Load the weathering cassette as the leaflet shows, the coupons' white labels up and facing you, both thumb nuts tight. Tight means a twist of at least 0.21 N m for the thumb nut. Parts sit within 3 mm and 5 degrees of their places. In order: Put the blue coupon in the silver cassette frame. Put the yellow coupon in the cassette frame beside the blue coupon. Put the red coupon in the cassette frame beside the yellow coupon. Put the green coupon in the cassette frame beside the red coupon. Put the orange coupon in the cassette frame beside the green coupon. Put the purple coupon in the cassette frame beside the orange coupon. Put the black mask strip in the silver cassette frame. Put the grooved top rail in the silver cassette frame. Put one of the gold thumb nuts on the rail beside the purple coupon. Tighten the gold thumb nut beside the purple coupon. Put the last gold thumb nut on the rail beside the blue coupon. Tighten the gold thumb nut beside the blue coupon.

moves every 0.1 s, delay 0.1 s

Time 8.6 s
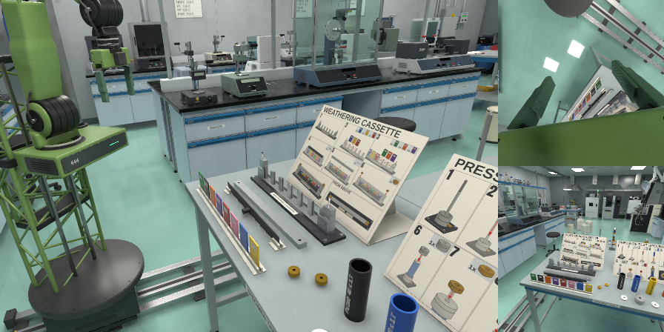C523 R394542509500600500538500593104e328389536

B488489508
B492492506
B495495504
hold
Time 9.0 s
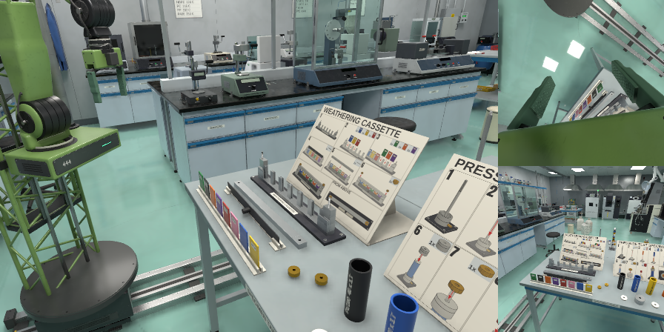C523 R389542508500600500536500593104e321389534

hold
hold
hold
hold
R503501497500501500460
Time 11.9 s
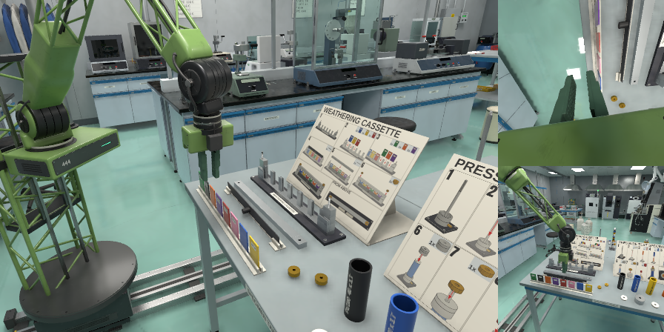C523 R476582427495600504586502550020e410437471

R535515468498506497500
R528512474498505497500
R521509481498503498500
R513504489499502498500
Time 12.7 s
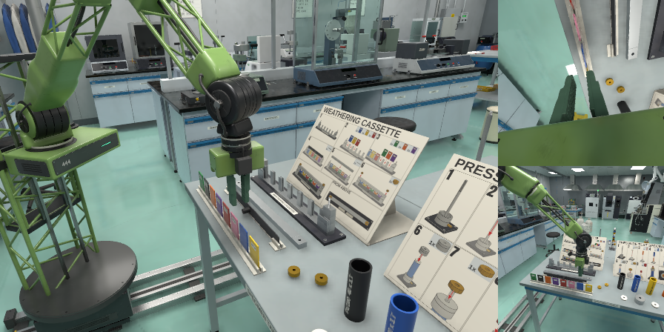C523 R493590412500600500591500542020e420452462

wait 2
R501504501
R501510502
R502522503
R503532504
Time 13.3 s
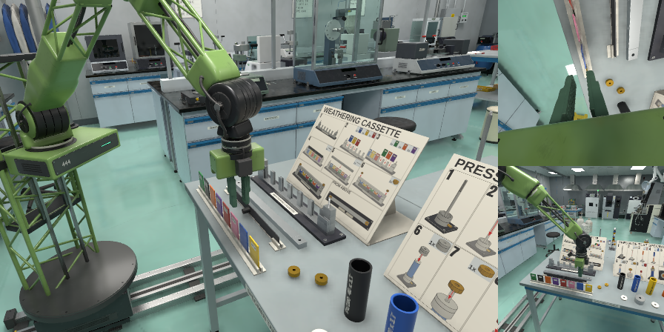C523 R493592412500600500591500542020e421453461

R503538505501501500500
R502535504
R501528502500500499500
R501521501
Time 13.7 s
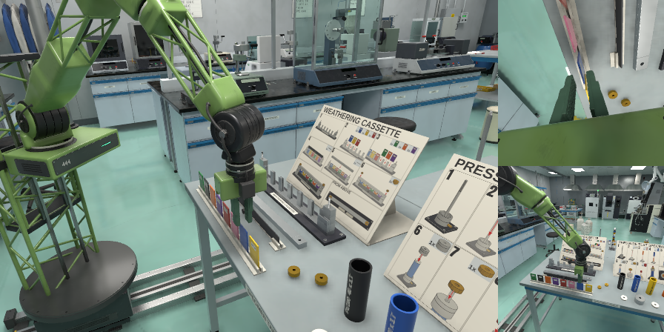C523 R494607414500600501591500541020e427461459

R500513500
R500507499
hold
R500500500
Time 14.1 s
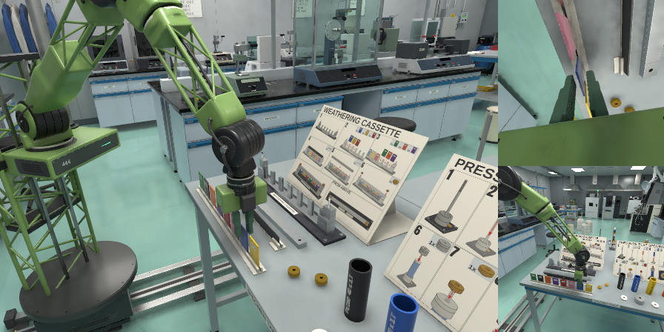C523 R494613414500600501591499541020e429465457

R500500500500500500480
hold
R500500500
hold
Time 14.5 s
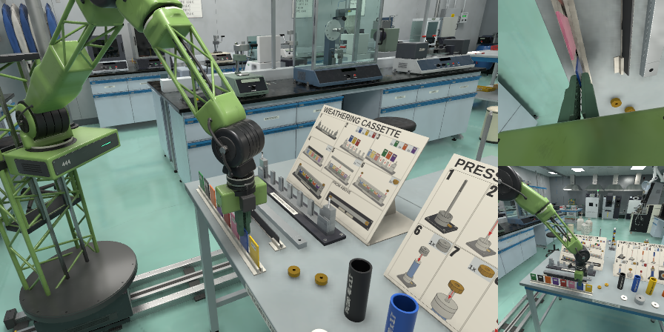C523 R494613414500600501591499541003e429465457

hold
hold
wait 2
R500495500
R500489500
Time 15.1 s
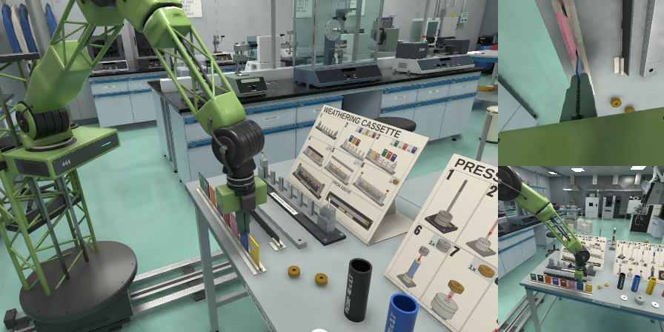C523 R494613414500600501591499541002e429465457

R500477501
R500467503500497500500
R502465510500490500500
R505470518500481500500
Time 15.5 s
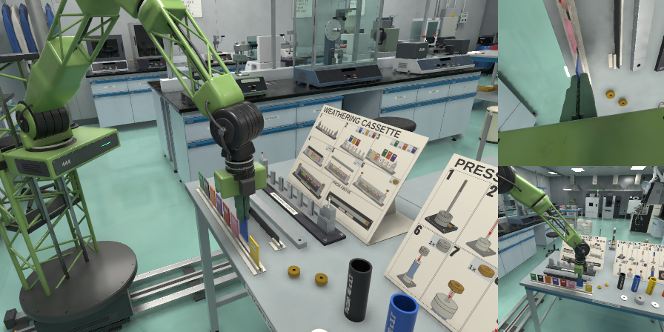C523 R494602415501600500589499545002e426459460

R507482528500471501500
R509491536500464501500
R510498540500461500500
R509498540501460500500
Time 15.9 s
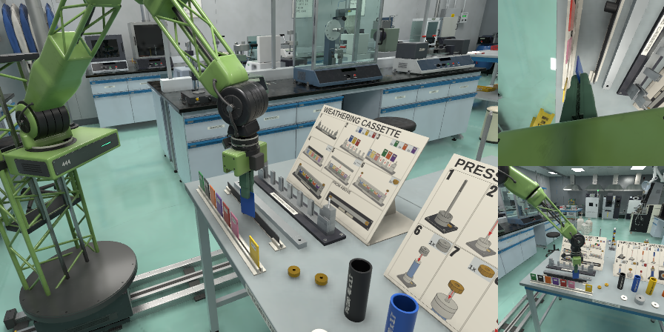C523 R498595429500600500559500581002e425452469

R510497539501460500500
R510499540500460500500
R510499540500460500500
R510498540501460500500
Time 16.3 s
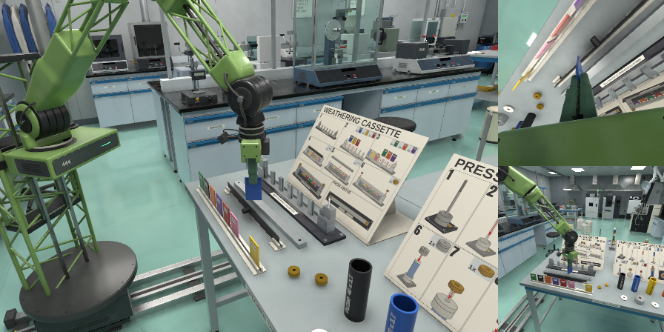C523 R502594446500600500501500600002e428449480

R510499539501460500500
R509498539500460500500
R509498540500460499500
R510498540501460499500
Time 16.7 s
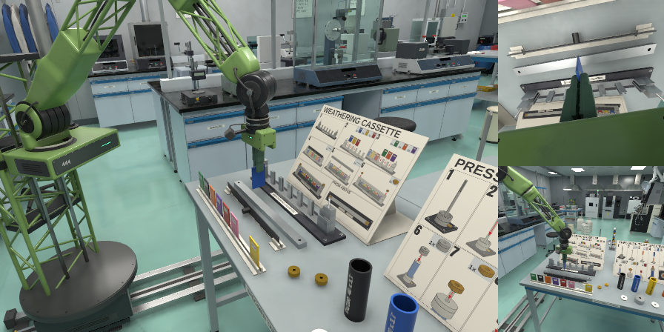C523 R506593464499600500443499582002e431447490

R510499539501460500500
R510499539500460500500
R510498540500460500500
R510498540500460500500
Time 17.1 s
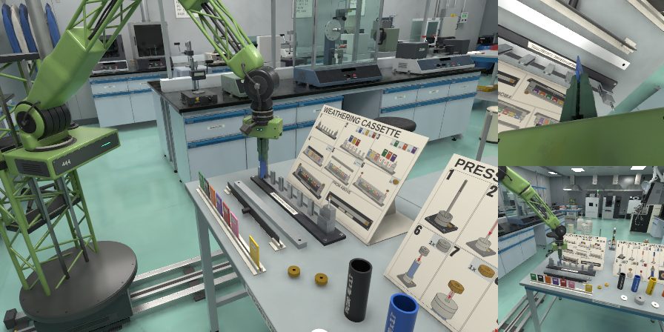C523 R510593482500600500406499533002e433446501

R510499539500460499500
R509499538501461499500
R507502531501468500500
R506506522500477500500
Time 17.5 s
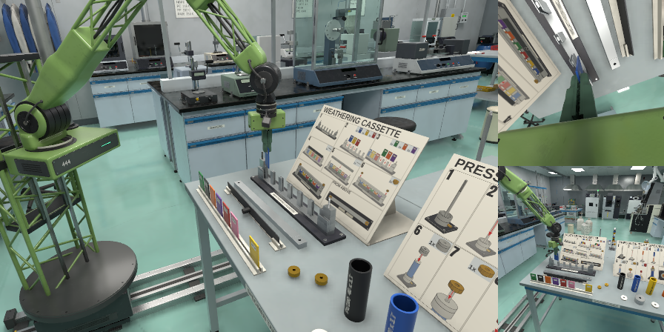C523 R514592499500600500403500474002e436445512

R504507513500487500500
R501507505
R500506500
R500503500
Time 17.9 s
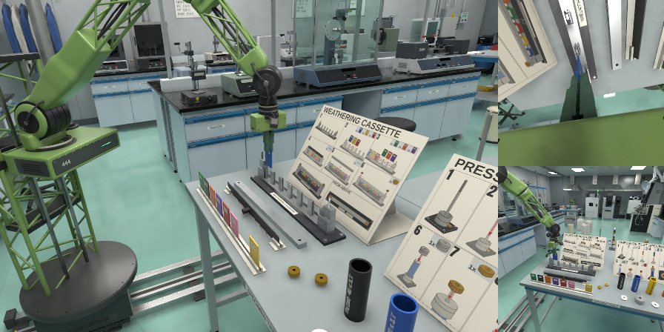C523 R515595503500600500409500459002e438447516

R500500500500499500500
hold
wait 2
R500501500
R500503499
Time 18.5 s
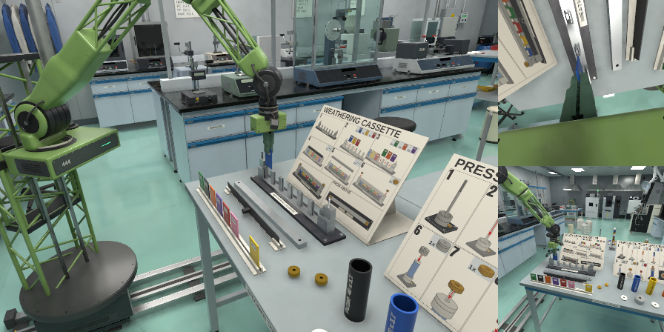C523 R515596503500600500409500458002e438447516

R500506499499500499500
R500508500
R500513500
R500520500
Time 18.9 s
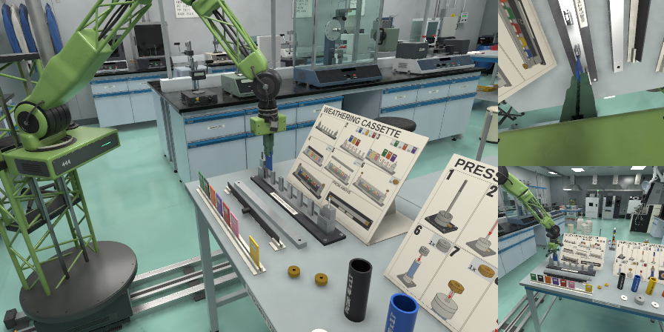C523 R515598503501600500409500458002e439448516

R500522500
R500521500
R500514500
R500508500
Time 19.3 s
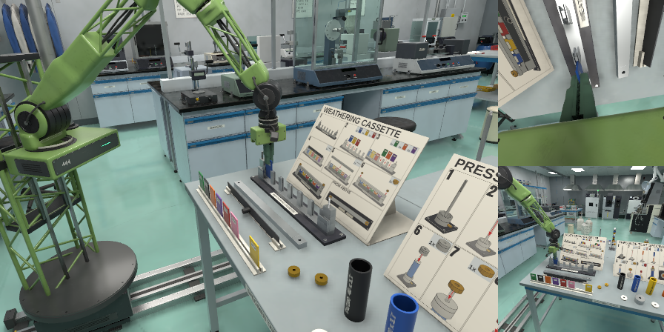C523 R515607503500600500409500458002e443454515

R500503500
hold
hold
R500500500500500500512
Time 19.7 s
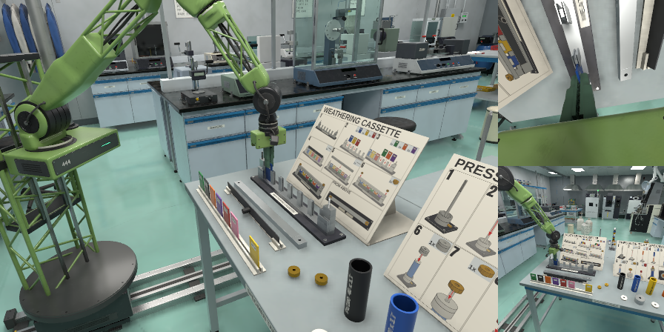C523 R515609503500600499409500458002e444455515

hold
hold
hold
hold
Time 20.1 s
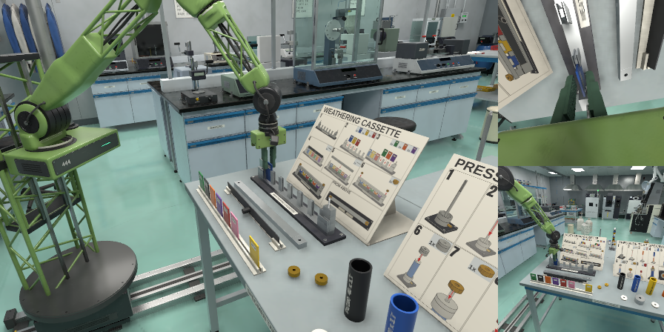C523 R515609503500600499409500458018e444455515

R500497500
R500492499
R499484499
R499479497500501500503
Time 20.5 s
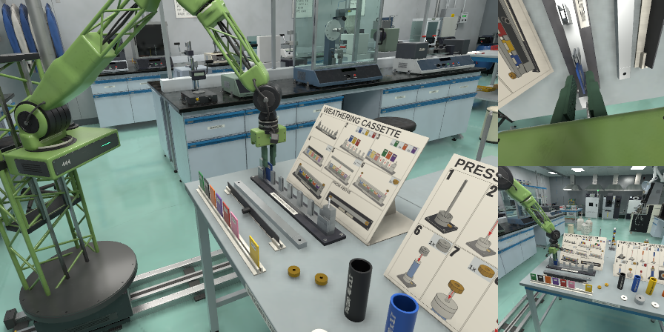C523 R515606503500600499409500458018e444454515

R498481486496501500500
R496487473492500500500
R494495459489501500500
R492500448486501500500
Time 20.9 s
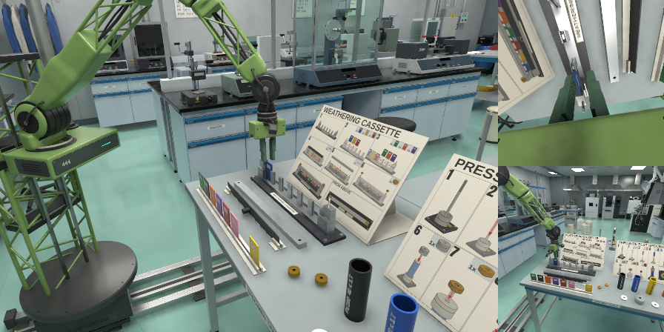C523 R514599495501600491409497459021e439449514

R492502443485501499500
R492502442485501498500
R492502441486500497500
R492502442486500497500
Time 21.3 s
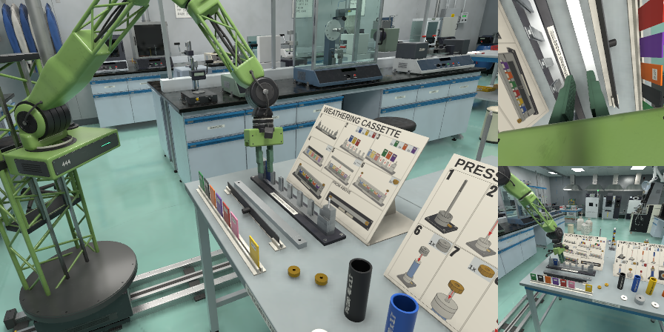C523 R511600469503596471408491462021e438450507

R493502443487500496500
R493502443488499495500
R493502443489499495500
R493501444490499494500
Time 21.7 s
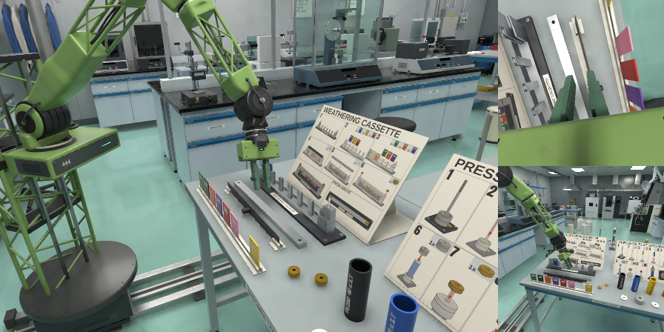C523 R507601444509588454408490463021e437452496

R493502444492498494500
R493502444493498494500
R493502444493498494500
R494502446494498493500
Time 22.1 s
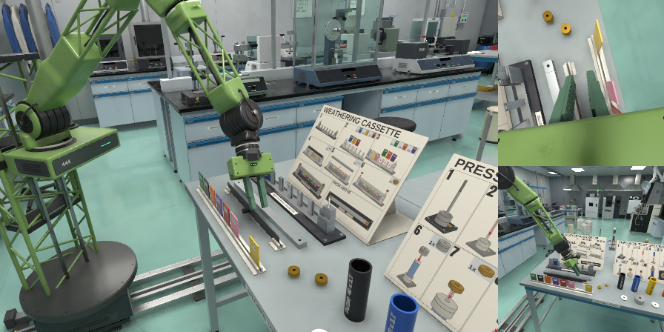C523 R505602419517582445408494461021e434454483

R494501450495498493500
R494501456496498494500
R496501470498498496500
R499501484499499498500
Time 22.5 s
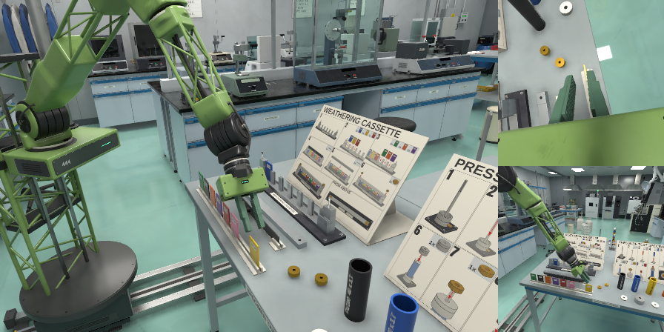C523 R502602399526576441409499459021e431458470

R500500494
hold
hold
hold
R500505500
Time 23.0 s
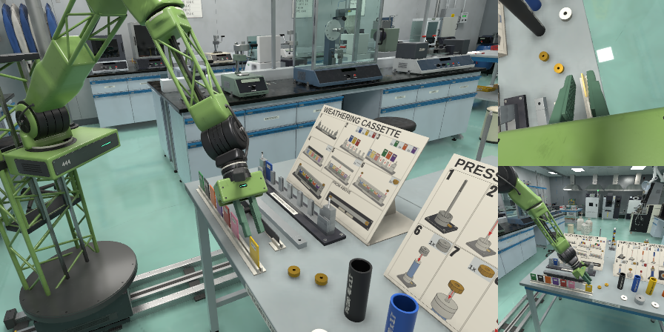C523 R502602396527575440409500458021e430458467

R500510500
R500517500
R500519500
R500516500
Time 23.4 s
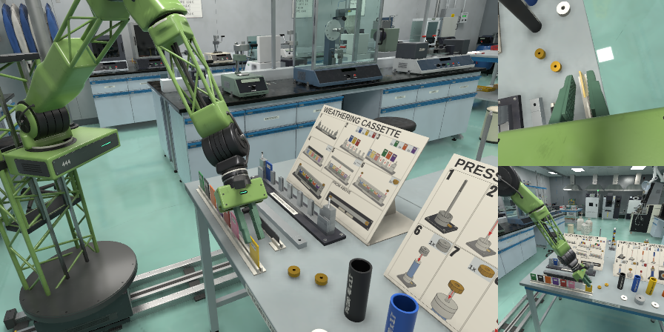C523 R502608396527575440409500459021e431461466

R500509501
R500503501
R500501500
hold
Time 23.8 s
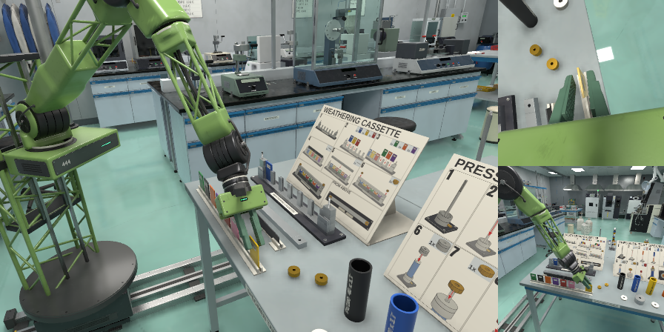C523 R502611396527575440409500458021e433465465

R500500500500500500479
hold
hold
hold
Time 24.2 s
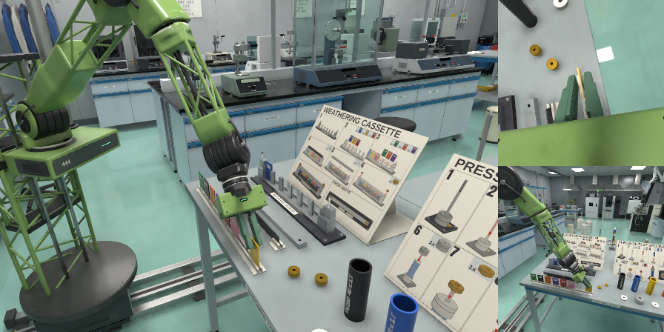C523 R502611396527575440409500458006e433465465

hold
hold
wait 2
R500496500
R500490500
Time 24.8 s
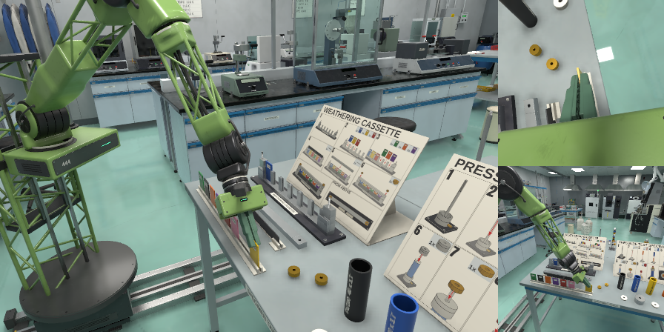C523 R502611396527575440409500458002e433465465

R500478501
R500468502
R502465511
R505470521
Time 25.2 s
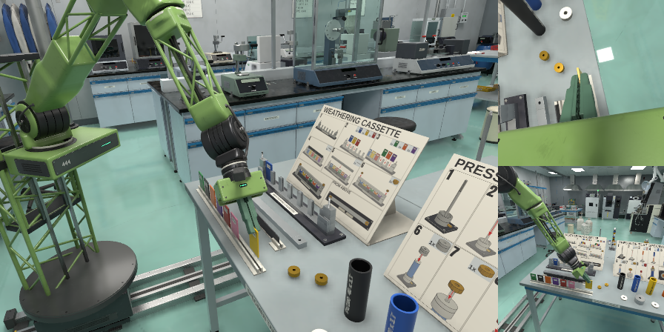C523 R502600397528575440409500458002e430458467

R509480534
R511490544
R513495550
R512498551
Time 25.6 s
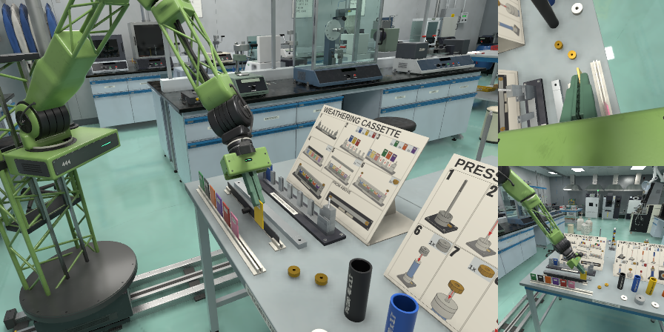C523 R506593414528575440409500458002e429451478

R512499551
R513499551
R512498552
R512498551
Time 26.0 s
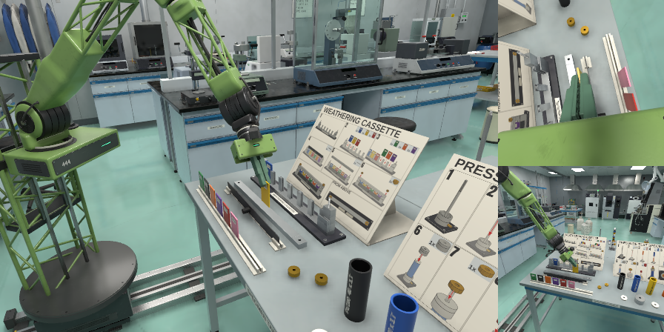C523 R511592437527575440409500458002e433448493

R513498551
R513498551
R512498551
R512498551
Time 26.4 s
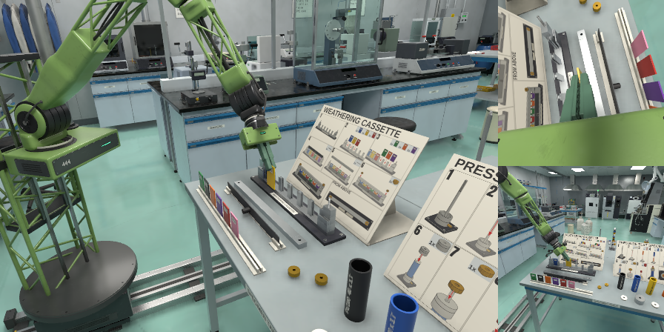C523 R517591460527575440409500458002e437447509

R513498550
R512499547
R509503537
R506506527
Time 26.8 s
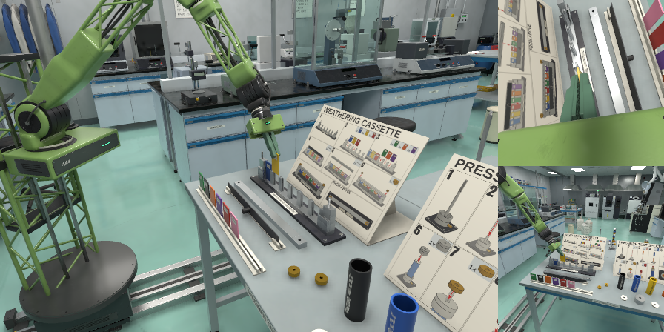C523 R522590481527575440409500459002e439447524

R504507514
R501507505
R500506500
R500503500
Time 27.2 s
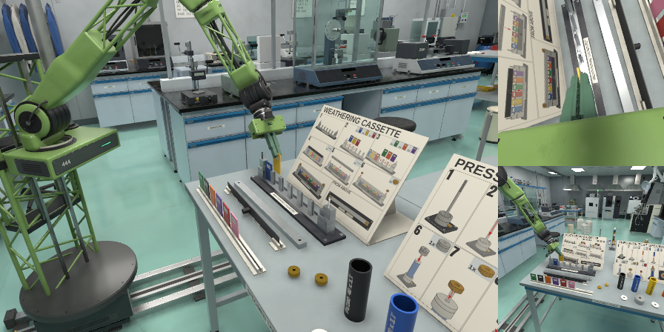C523 R523593486527575440409500459002e441449529

hold
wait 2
R500502500
R500503500
R500505500
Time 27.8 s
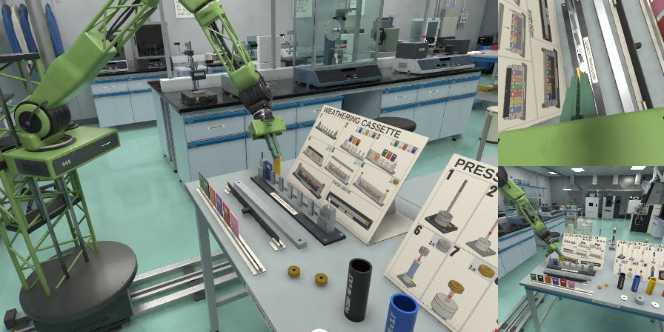C523 R523594486527575440409500458002e442450529

R500508500
R500514500
R500519500
R500521500
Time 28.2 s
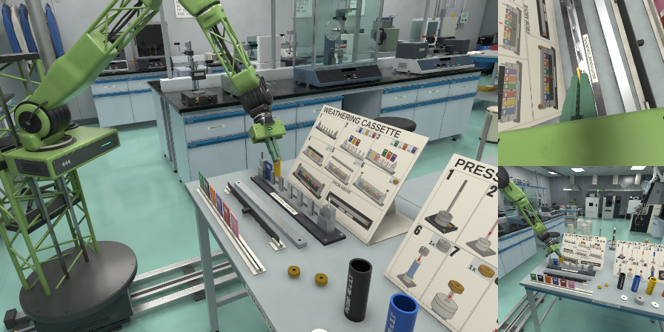C523 R523598486527575440409500459002e444453528

R500521500
R500515500
R500507500
R500503500
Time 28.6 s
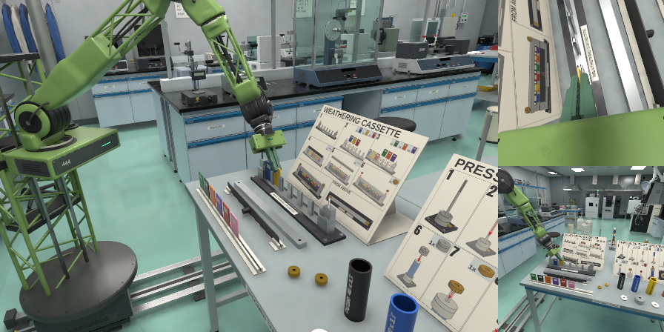C523 R523606486527575440409500458002e449458528

hold
hold
R500501500500500500512
hold
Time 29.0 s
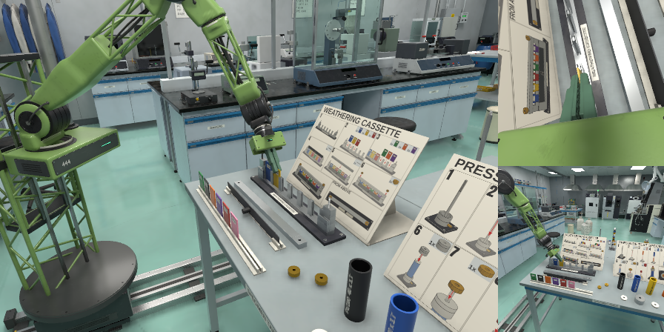C523 R523607486527575440409500459002e449459528

hold
hold
R500498500
R500495500
